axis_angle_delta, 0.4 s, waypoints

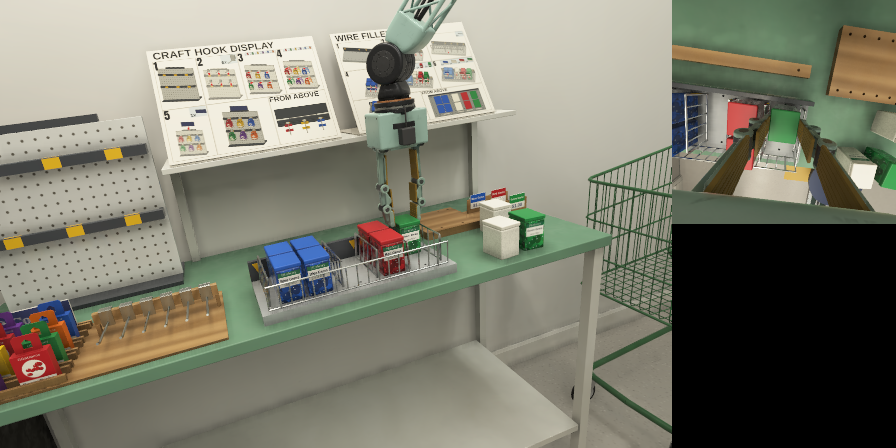R 672 568 121, 0 0 -100, 0 -100 0, 55. Base. Camera -180 981 425, 91 -26 -32, -31 -94 -12

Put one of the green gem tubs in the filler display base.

position: 0.0 0.0 -0.1; rotation: 0.70 -0.71 -0.07 0.2; gripper: 6.6
base: 0.0 0.0 0.0
